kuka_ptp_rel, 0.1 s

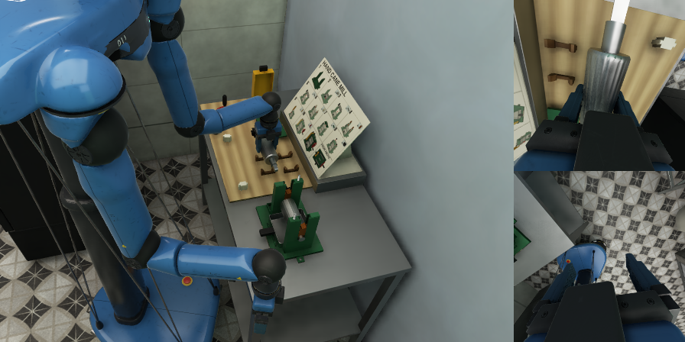R joints 8 0 110 0 -110 -8, 423 -265 222, 0 0 -100, 0 -100 0, 94. L joints 39 3 88 0 -90 -107, 368 451 113, 0 0 -100, -92 -39 0, 56. Torso joints 830. Base. Camera 404 -734 1253, -4 68 -73, 99 12 6

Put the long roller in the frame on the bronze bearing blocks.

L: PTP_REL {A1 -0.03, A2 -0.21, A3 1.75, A4 0.00, A5 -1.52, A6 0.04}
L: GRIP(45.7)
